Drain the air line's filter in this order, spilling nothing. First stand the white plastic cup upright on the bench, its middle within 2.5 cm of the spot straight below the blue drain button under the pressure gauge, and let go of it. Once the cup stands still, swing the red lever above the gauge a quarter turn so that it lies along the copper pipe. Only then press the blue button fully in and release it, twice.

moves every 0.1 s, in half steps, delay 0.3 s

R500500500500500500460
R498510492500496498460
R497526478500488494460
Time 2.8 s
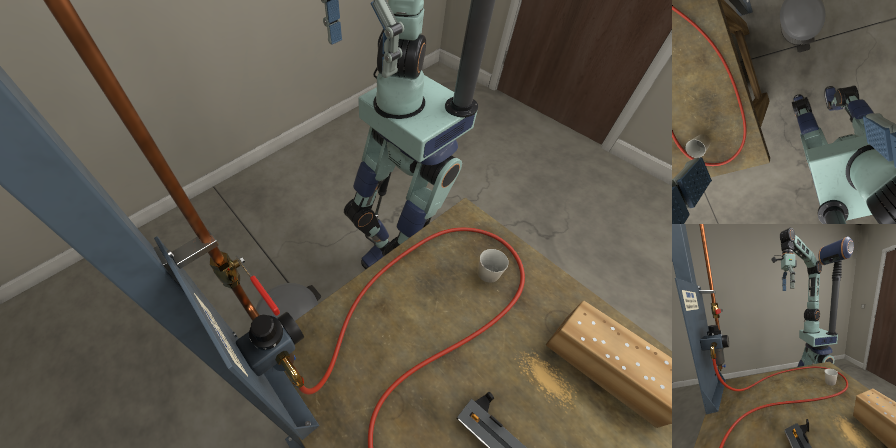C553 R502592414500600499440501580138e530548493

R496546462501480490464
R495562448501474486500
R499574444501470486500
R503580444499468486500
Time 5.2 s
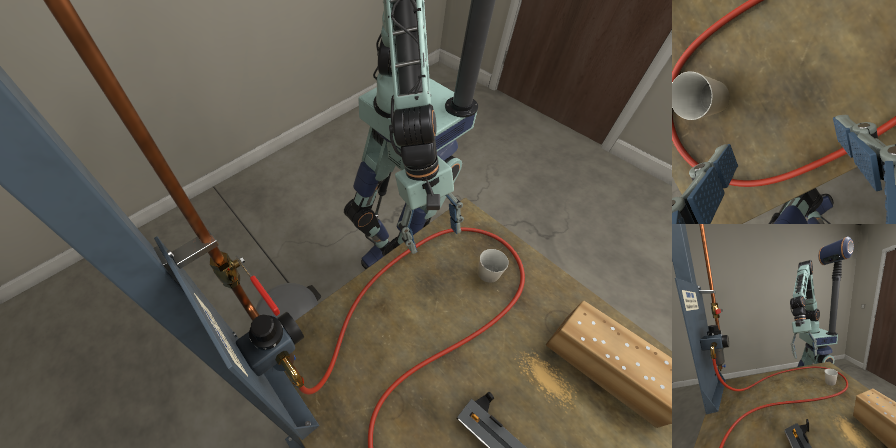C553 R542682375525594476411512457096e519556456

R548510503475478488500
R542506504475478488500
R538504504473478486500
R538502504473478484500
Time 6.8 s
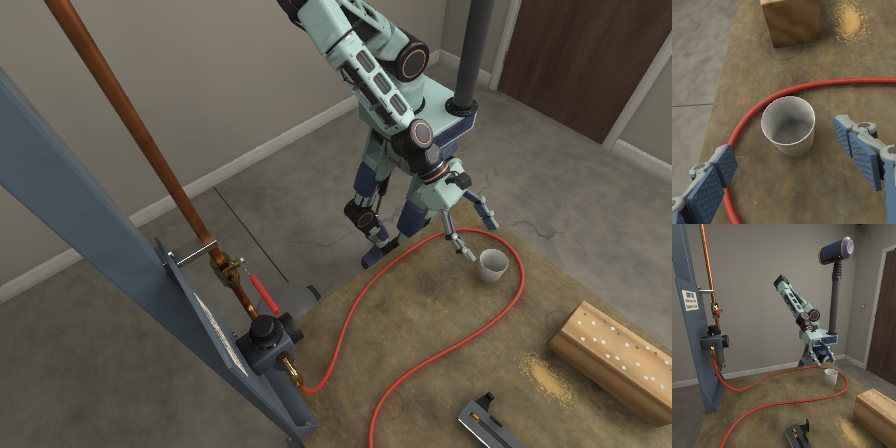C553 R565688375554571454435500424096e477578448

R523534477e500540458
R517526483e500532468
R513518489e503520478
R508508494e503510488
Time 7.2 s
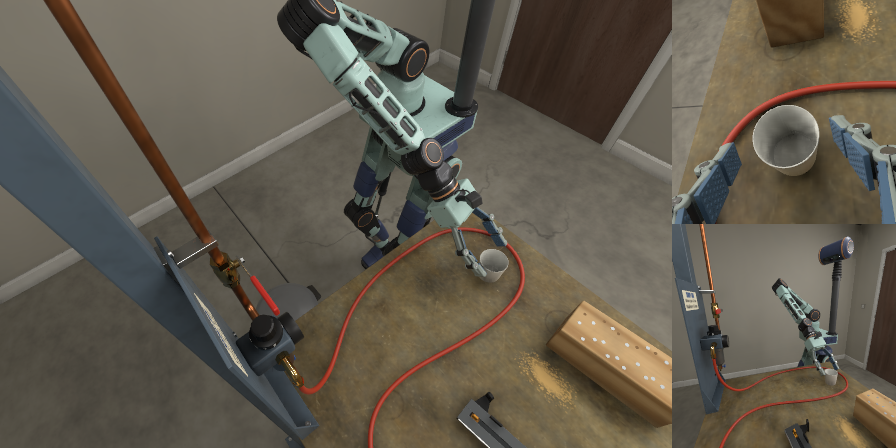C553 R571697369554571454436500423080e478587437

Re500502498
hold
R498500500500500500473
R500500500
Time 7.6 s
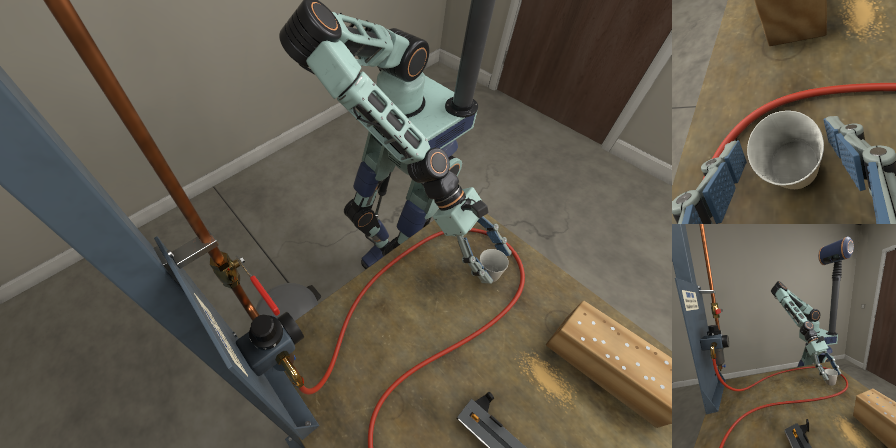C553 R573698368554571454436500424080e479590434

hold
hold
hold
hold
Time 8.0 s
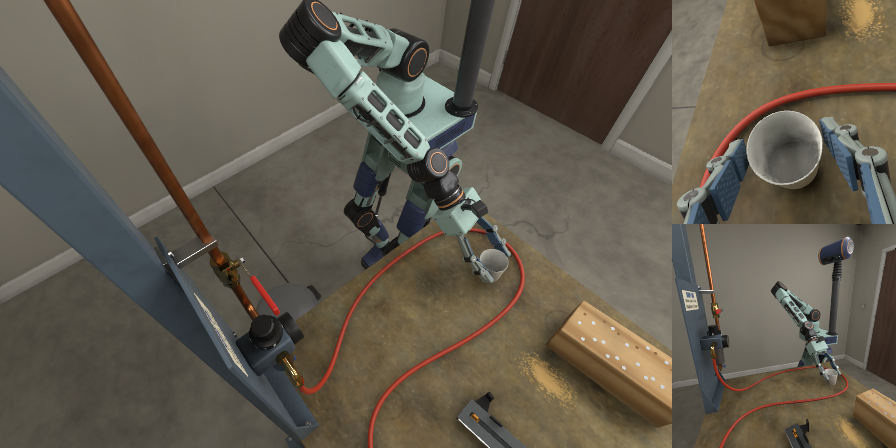C553 R573698368554571454436500424058e479590434

hold
R500500500500500500495
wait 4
R492482498500506498500
R482464493500512498500
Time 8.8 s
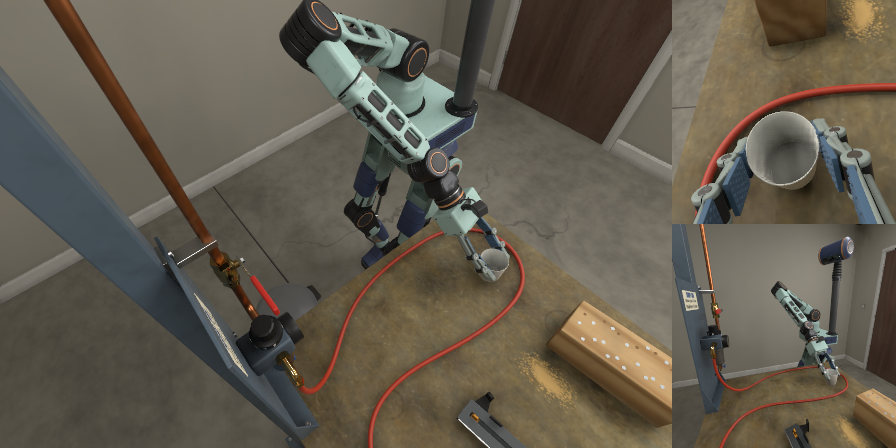C553 R573698368554571454436500424056e479590434

R457462481500518500500
R432474470500526502500
R412482461500532500500
R406490460500536500500
R404494458500536500500
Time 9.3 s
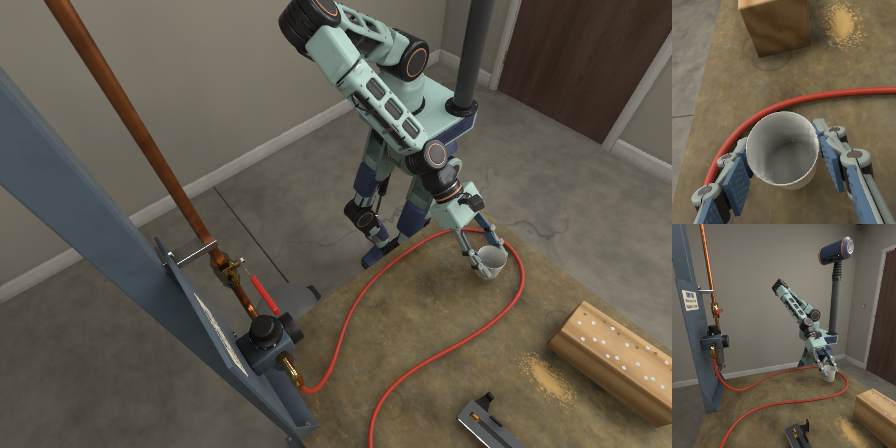C553 R563691364547571447425500433056e479583441

R404496456500536500500
R406498458500536500500e487500515
R402498458500536502500e489502511
R402498460500534502500e496498508
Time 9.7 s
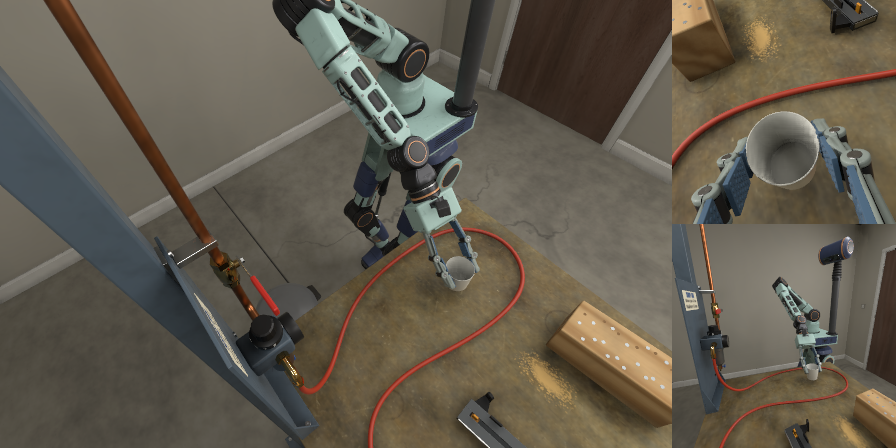C553 R542689355532571437411501455056e476581447

R406498458500532500500
R406500458500530500500
R404502458500530500500
R404502460500528502500e498506494
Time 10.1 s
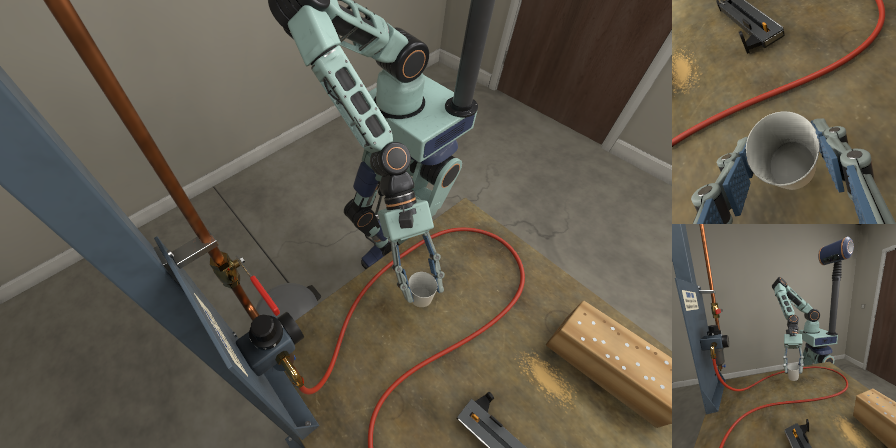C553 R521689346514571431402501480056e474581449

R404502460500528502500
R402504460500528500500
R406506458500528500500
R404506456498528502500e504518474
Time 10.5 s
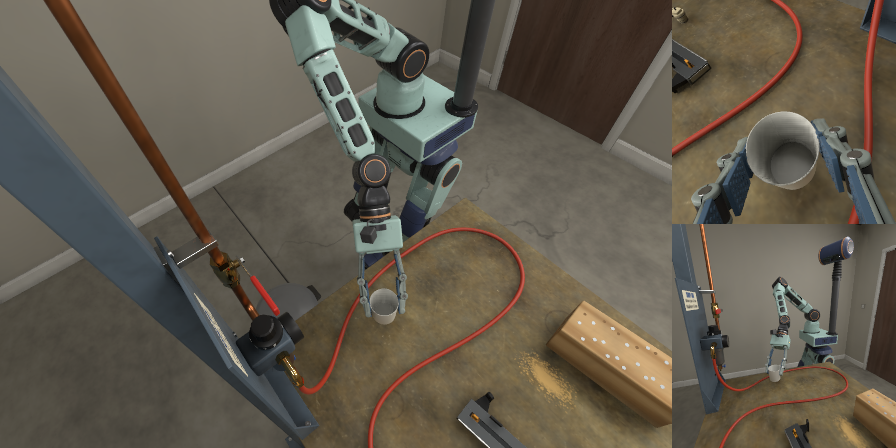C553 R502689339501571430400500499056e475582447

R407508454500528502500e502522472
R419508451500524500500e508524464
R433510446500518500500e514526459
R447512443
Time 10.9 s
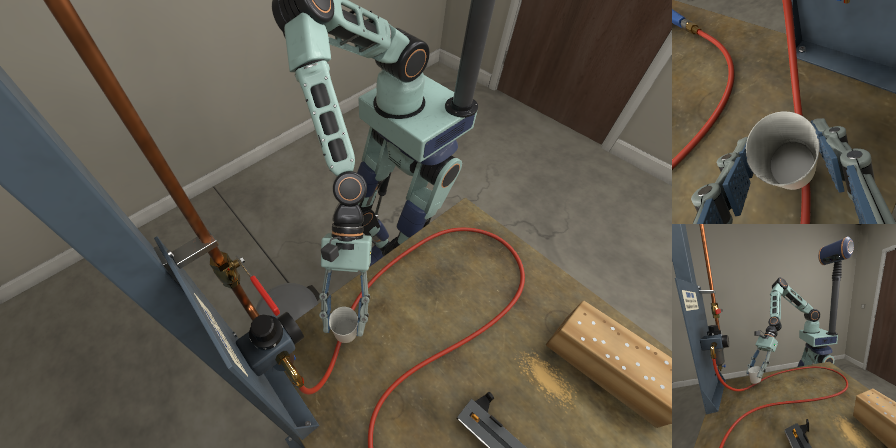C553 R478691328484571431403500522056e476585442

R457512443
R471510450498500502500
R484508463
R491504479
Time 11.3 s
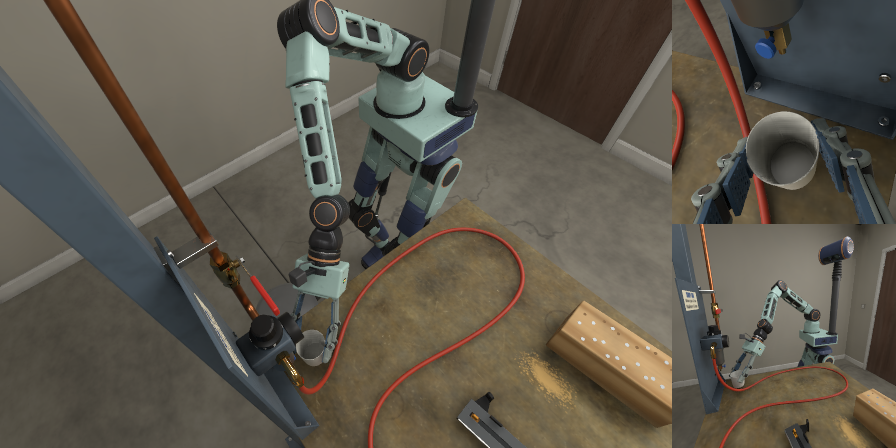C553 R467693317479571433405501530056e480591433

hold
R500498500
hold
hold
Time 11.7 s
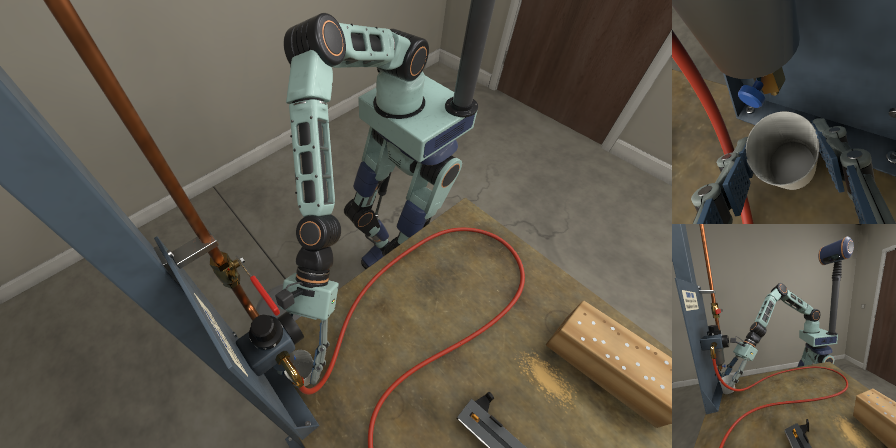C553 R463695311479571433405500530056e481594429

R498508504
R496516506
R496518504
R500512502500500500513
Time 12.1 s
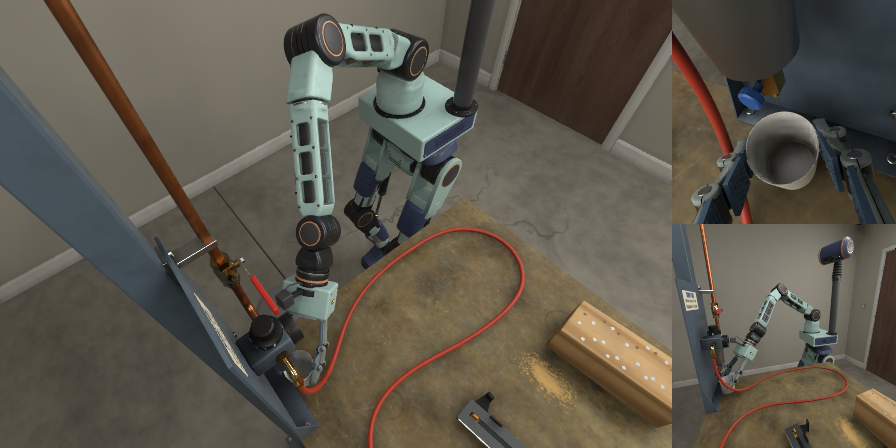C553 R463695311479571432405500530056e480594430

R502506500
hold
R500500500
hold
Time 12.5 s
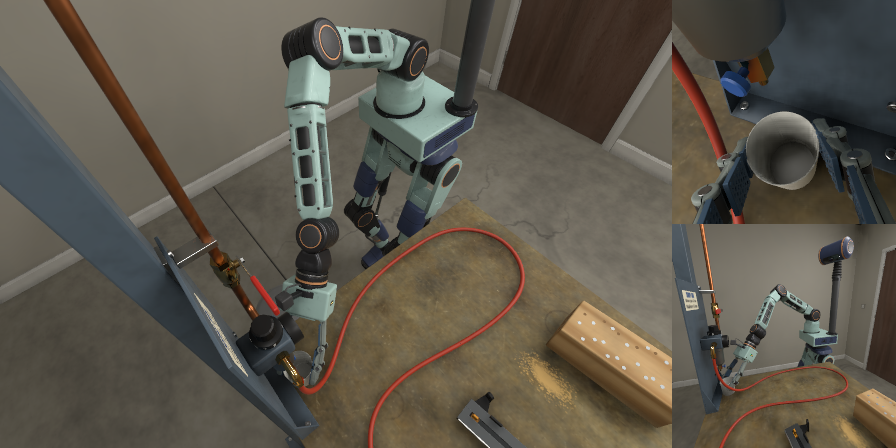C553 R463698312479571432405500530069e479596429

hold
R503486512
R508472527
R513454543
R517444551500502500460e505442548
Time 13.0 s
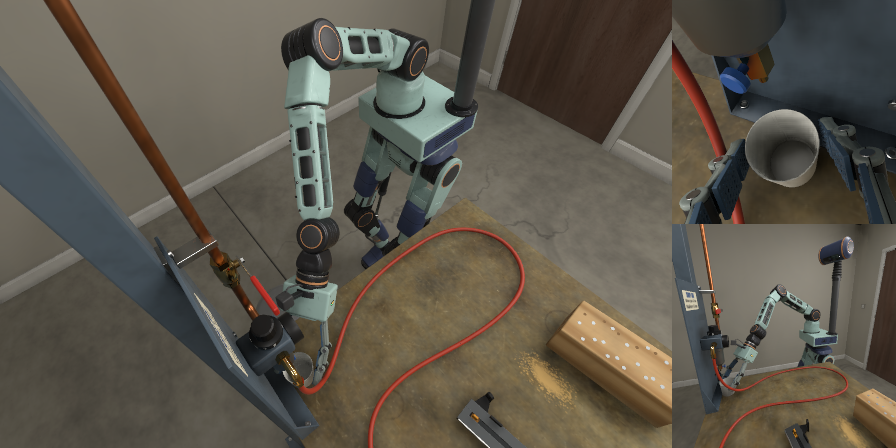C553 R463698312479571432405500530070e479594430

R523432551498508502460e509440551
R527426546494514506460
R532420534489520509460
R533412524485524509460
